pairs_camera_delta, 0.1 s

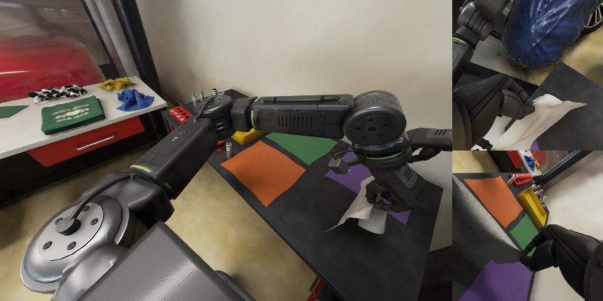R 468 23 408, 20 59 78, -62 -54 56, 0, tips 13 34 103, 14 46 104, 6 38 53, -9 36 47, -18 35 43. L 316 110 319, 20 58 79, -64 -53 56, 0, tips 11 -34 104, 14 -46 105, 6 -38 55, -8 -35 49, -18 -35 44. Base. Head 36 44. Camera 509, 0 -72 -69

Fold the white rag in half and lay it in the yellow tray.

R: position x=+2 y=-11 z=-4 rotation rx=+0.1 ry=+0.1 rz=+0.0 thumb thumb_x=+1 thumb_y=+10 thumb_z=-4 index index_x=+2 index_y=-10 index_z=-4 middle middle_x=+0 middle_y=+0 middle_z=+1 ring ring_x=+0 ring_y=-1 ring_z=+0 little little_x=+0 little_y=+0 little_z=+0 | L: position x=+1 y=-12 z=-4 rotation rx=+0.0 ry=+0.3 rz=+0.3 thumb thumb_x=+1 thumb_y=-5 thumb_z=-2 index index_x=+1 index_y=+4 index_z=-1 middle middle_x=+0 middle_y=+0 middle_z=+0 ring ring_x=+0 ring_y=+0 ring_z=+0 little little_x=+0 little_y=+0 little_z=+0 | base forward=+0 left=+0 turn_left=+0.0
